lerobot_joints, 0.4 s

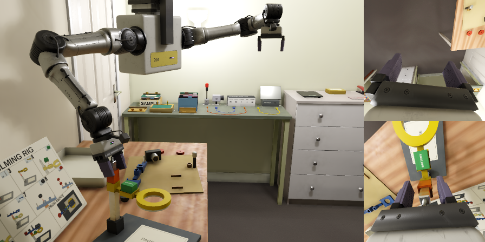R joints 12 91 -51 94 91 -30 -8, 373 -612 249, 34 5 -94, 17 -99 1, 53. L joints 103 53 -87 101 -79 97 -26, 522 280 592, 4 -7 -100, -97 -25 -2, 94. Torso joints 735. Base. Camera 1119 -1256 691, -57 77 -28, 81 59 0
{"right_j1.pos": 11.5, "right_j2.pos": 91.1, "right_j3.pos": -51.3, "right_j4.pos": 94.3, "right_j5.pos": 90.7, "right_j6.pos": -30.0, "right_j7.pos": -7.6, "right_grip.pos": 57, "left_j1.pos": 103.3, "left_j2.pos": 52.6, "left_j3.pos": -87.1, "left_j4.pos": 100.9, "left_j5.pos": -78.7, "left_j6.pos": 97.2, "left_j7.pos": -25.8, "left_grip.pos": 100, "t1.pos": 735.3, "forward.pos": 0.0, "left.pos": 0.0, "turn_left.pos": 0.0}

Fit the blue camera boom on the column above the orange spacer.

{"right_j1.pos": 11.4, "right_j2.pos": 92.3, "right_j3.pos": -51.5, "right_j4.pos": 95.2, "right_j5.pos": 91.5, "right_j6.pos": -29.6, "right_j7.pos": -7.7, "right_grip.pos": 57, "left_j1.pos": 103.3, "left_j2.pos": 52.6, "left_j3.pos": -87.1, "left_j4.pos": 100.9, "left_j5.pos": -78.7, "left_j6.pos": 97.1, "left_j7.pos": -25.8, "left_grip.pos": 100, "t1.pos": 735.5, "forward.pos": 0.0, "left.pos": -0.1, "turn_left.pos": 0.0}
